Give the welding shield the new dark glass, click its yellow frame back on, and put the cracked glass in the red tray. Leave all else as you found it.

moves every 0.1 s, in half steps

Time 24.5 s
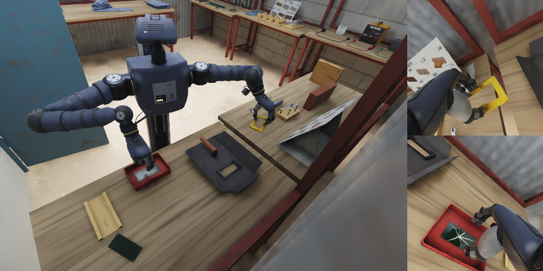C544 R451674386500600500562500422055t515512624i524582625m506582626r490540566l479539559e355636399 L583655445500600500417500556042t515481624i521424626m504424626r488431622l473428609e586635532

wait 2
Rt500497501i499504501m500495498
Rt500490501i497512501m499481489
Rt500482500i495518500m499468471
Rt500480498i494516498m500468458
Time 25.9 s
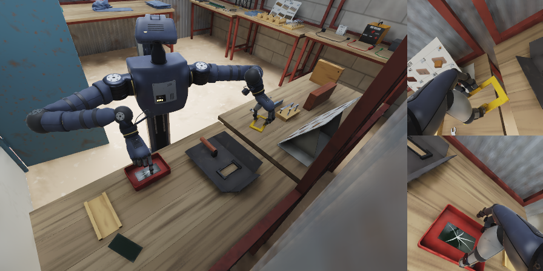C544 R451674384500600500560500420062t515494624i515598625m506544575r490540566l479539559e355636399 L583655445500600500417500556042t515481624i521424626m504424626r488431622l473428609e586635532

R497500447500522500500t500516497i500484496
R495498431500528500500t500511492i500491493
R492498420500534500500i500495493
R492498416497536501500
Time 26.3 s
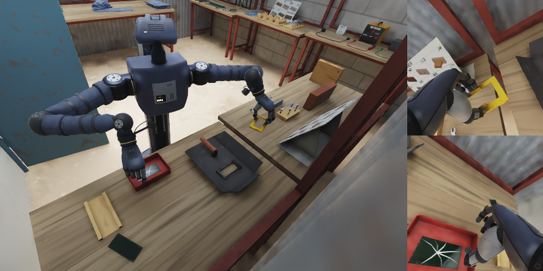C544 R449674368500600501540501408040t515509617i515583617m506544575r490540566l479539559e358636396 L583655445500600500417500556042t515481624i521424626m504424626r488431622l473428609e586635532

R493498414497536501500t500503498i500499500m500500499
R493498414500536500500t499501498i499500499e530494481
R491498413500538500500t499501498i500500499
R491498413497538501500t500500498
